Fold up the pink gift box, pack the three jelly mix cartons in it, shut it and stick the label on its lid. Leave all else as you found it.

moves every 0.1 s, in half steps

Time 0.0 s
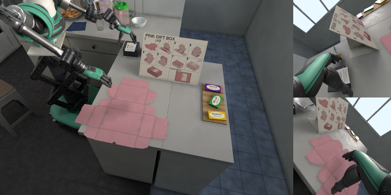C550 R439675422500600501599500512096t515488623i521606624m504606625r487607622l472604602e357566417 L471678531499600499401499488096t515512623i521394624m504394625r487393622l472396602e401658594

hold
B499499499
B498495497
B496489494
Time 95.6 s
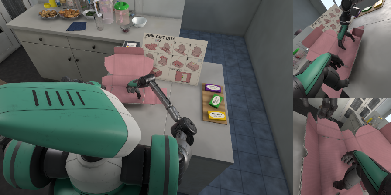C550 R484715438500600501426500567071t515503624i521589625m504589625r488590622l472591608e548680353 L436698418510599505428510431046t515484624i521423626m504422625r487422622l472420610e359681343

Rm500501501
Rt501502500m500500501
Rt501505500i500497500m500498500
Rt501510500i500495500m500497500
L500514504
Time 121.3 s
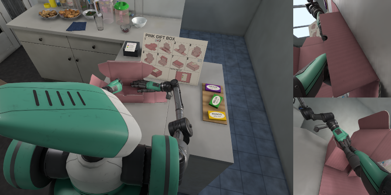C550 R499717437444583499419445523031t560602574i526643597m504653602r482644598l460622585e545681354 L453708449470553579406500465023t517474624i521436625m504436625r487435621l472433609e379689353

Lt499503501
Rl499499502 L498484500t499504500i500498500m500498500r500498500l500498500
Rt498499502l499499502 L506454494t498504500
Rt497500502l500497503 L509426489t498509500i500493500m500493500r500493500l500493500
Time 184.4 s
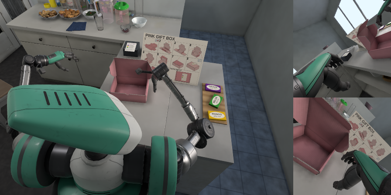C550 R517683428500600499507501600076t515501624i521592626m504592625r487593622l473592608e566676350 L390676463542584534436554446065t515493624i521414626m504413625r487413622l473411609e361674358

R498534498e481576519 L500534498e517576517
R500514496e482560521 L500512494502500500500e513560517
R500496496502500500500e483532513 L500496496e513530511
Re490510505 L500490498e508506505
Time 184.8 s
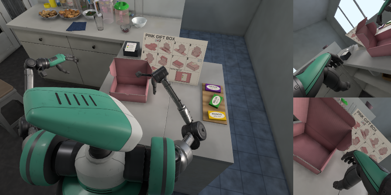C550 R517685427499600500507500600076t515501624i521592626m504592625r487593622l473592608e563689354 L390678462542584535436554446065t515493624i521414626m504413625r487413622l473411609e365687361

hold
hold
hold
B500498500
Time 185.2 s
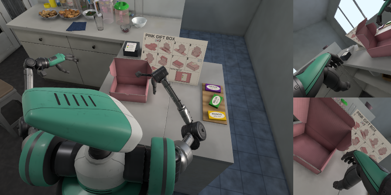C550 R517685427500600500507500600076t515501624i521592626m504592625r487593622l473592608e562689354 L390678462542584534436554446065t515493624i521414626m504413625r487413622l473411609e365686361

B498488502
B496474504
B494462505
B492455506
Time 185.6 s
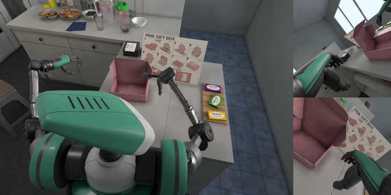C550 R527685425500600500506500600076t515501624i521592626m504592625r487593622l473592608e571688352 L400678458542584535436554446065t515493624i521414626m504413625r487413622l473411609e374686358

B492453506
B493458506
B495468505
B497481503
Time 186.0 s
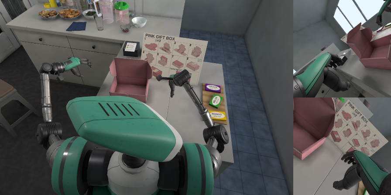C550 R542686421499600500505500600076t515501624i521592626m504592625r487593622l473592608e587689350 L414678453541584536437554445065t515493624i521414626m504413625r487413622l473411609e390687352

hold
hold
hold
hold
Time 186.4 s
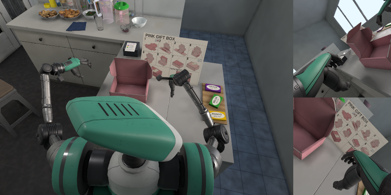C550 R541686422500600500504500600076t515501624i521592626m504592625r487593622l473592608e589689349 L413678453541584536437554444065t515493624i521414626m504413625r487413622l473411609e392687351

hold
hold
hold
hold
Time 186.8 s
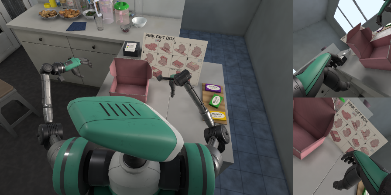C550 R542686422500600500505500600076t515501624i521592626m504592625r487593622l473592608e589689349 L413678453541584536437554444065t515493624i521414626m504413625r487413622l473411609e392686351

hold
hold
R537504513500502500500
R572508529500506500500
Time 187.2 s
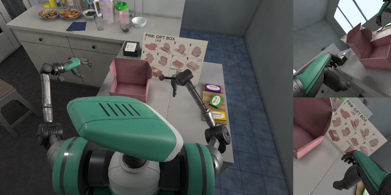C550 R547686424500600500506500600076t515501624i521592626m504592625r487593622l473592608e590688349 L413678453541584536437554444065t515493624i521414626m504413625r487413622l473411609e392686351

R591510535500508500500
R591512535500506500500
R589512536502506500500
R587510534502506500500
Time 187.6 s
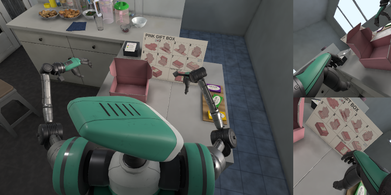C550 R566689431500600500510500599076t515501624i521592626m504592625r487593622l473592608e596687344 L414678453541584536437554444065t515493624i521414626m504413625r487413622l473411609e392686352

R587508534500506500500
R587510536500508500500
R587510536502508498500
R587510534502506498500
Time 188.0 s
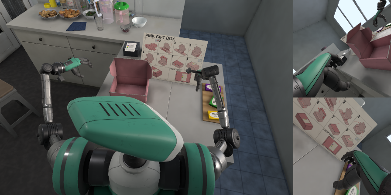C550 R585691439500600499515501599076t515501624i521592626m504592625r487593622l473592608e598685344 L414678453541584536437554444065t515493624i521414626m504413625r487413622l473411609e392686352

R587510534502506500500
R589510534502506500500
R589510534502506498500
R587510536502508498500
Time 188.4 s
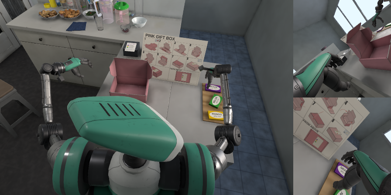C550 R604694447500600499519501598076t515501624i521592626m504592625r487593622l473592608e598680346 L414678453541584536437554444065t515493624i521414626m504413625r487413622l473411609e392686351

R585510536502508500500
R581510532502506500500
R550506520502504498500
R517502507
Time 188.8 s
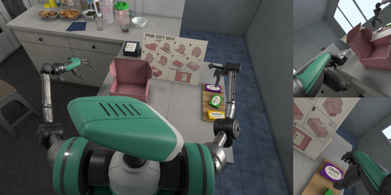C550 R617696452499600500523500597076t515501624i521592626m504592625r487593622l472592608e596674351 L414678453541584536437554444065t515493624i521414626m504413625r487413622l473411609e392686351

hold
hold
hold
R500528500
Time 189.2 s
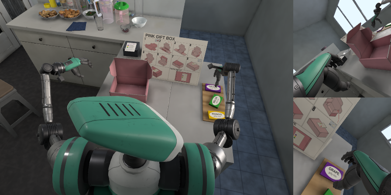C550 R617696452500600500523500597076t515501624i521592626m504592625r487593622l472592608e596674350 L413678453541584536437554444065t515493624i521414626m504413625r487413622l473411609e392686351

R502558500
R504566500
R502558500
R500546500
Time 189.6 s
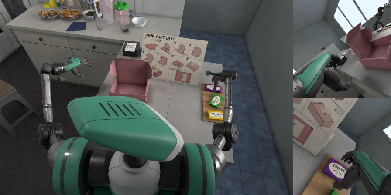C550 R618710452500600500523500597076t515501624i521592626m504592625r487593622l472592608e596680348 L414678453541584536437554444065t515493624i521414626m504413625r487413622l473411609e392686352

R500534500
R500518500
hold
hold
R500498498t500503500i500498500m500497500r500498500l500497501
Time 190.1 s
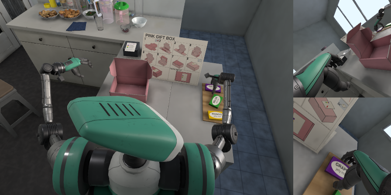C550 R618713452500600500523500597076t515501624i521592626m504592625r487593622l472592608e596681348 L414678453541584536437554444065t515493624i521414626m504413625r487413622l473411609e392686352

Rt500509500i500493500m500491500r500492500l500491501
Rt500512500i500489500m500488500r500489500l500488501
Rt500512500i500489500m500488500r500488500
Rt500504500i500490500m500495500r500495500l500498499
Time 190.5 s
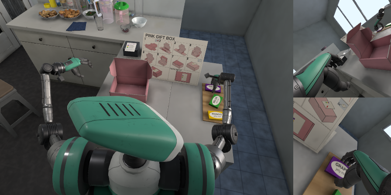C550 R618713452500600500523500597055t515511624i521582626m504582625r487582622l473580610e596682348 L414678453541584536437554444065t515493624i521414626m504413625r487413622l473411609e392686352

Rt500498500i500500499m500501500r500495500l500499500
Rt500508500i500498500m500499500r500499500
Rt501518498i500495499m500496499r500498500
Rt501523497i499490499m500494499r500497499
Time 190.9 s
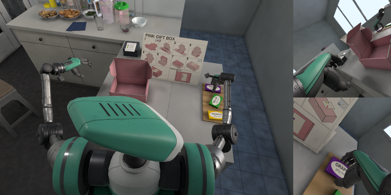C550 R618713452500600500523500597054t516512625i521581625m504581625r487581622l473579610e596682348 L414678453541584536437554444065t515493624i521414626m504413625r487413622l473411609e392686352

Ri499489499m500494499
Rt500522496i500486498m500491498r501496499l500497500
hold
Rm500492499
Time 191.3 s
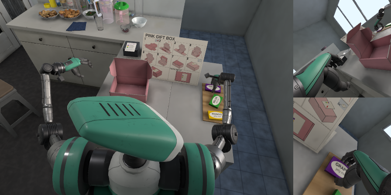C550 R618713452500600500523500597052t516512624i521580625m504580625r488580621l473576610e596682348 L414678453541584536437554444065t515493624i521414626m504413625r487413622l473411609e392686352

hold
R500494500
R498470500
R490444499
R464432497500498500500e506482504
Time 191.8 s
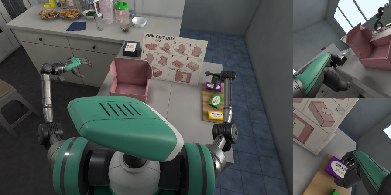C550 R617707452500600500523500597052t516512624i521580625m504580625r488580621l473576610e596680348 L414678453541584536437554444065t515493624i521414626m504413625r487413622l473411609e392686352

R437434495
R421440494498498500500
R415448492498498500500
R407464491500496500500
